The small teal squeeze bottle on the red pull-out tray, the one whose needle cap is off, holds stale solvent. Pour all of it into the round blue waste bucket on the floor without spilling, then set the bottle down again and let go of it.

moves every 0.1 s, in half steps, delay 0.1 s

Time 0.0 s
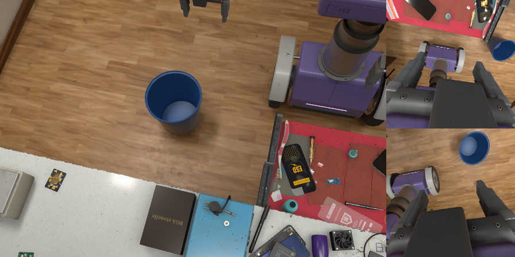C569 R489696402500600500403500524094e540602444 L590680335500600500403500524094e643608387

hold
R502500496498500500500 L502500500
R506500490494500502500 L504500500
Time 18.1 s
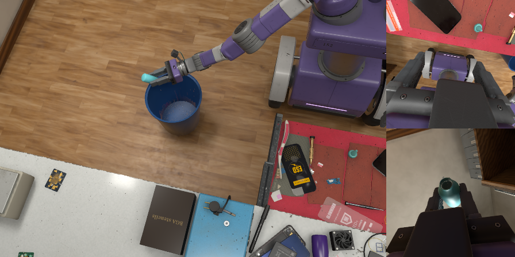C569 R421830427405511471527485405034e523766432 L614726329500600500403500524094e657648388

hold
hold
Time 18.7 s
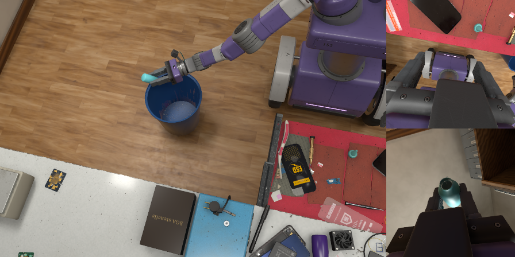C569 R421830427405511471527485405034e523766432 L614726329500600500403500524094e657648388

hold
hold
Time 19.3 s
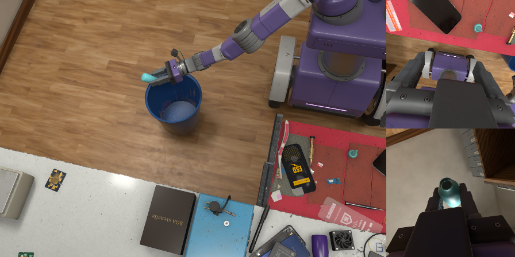C569 R421830427405511471526472407034e523766432 L614726329500600500403500524094e657648388

R500500500409510472500
R500500500401512468500
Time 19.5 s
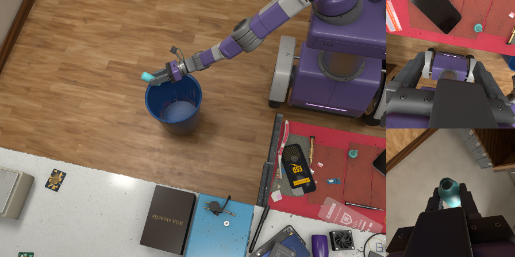C569 R421830427405511471519444420034e522765433 L614726329500600500403500524094e657648388

R500498500397512468500
R500500500403510470500
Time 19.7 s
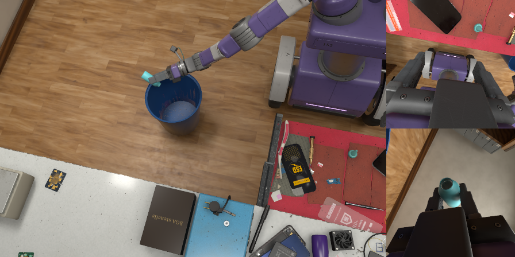C569 R421830427405511471507416446034e521764433 L614726329500600500403500524094e657648388

R500498494415508473500
R506482460441504474500
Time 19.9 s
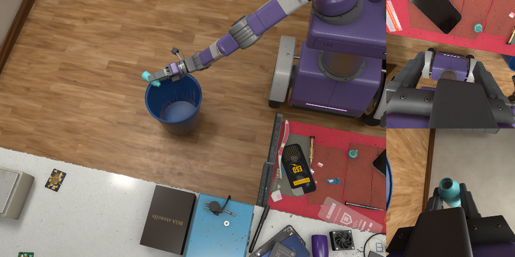C569 R421830427405511470495402479034e520763435 L614726329500600500403500524094e657648388

R519468423469498477500
R526458403481496479500
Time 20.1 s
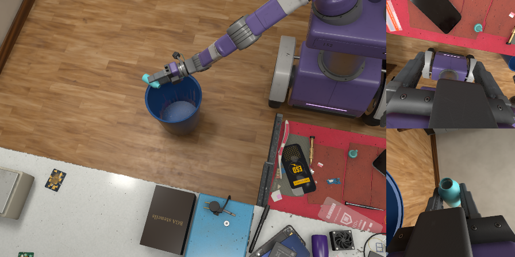C569 R423828421406514469486401498034e518759431 L614726329500600500403500524094e657648388

R532458407483496479500
R536454408483498479500
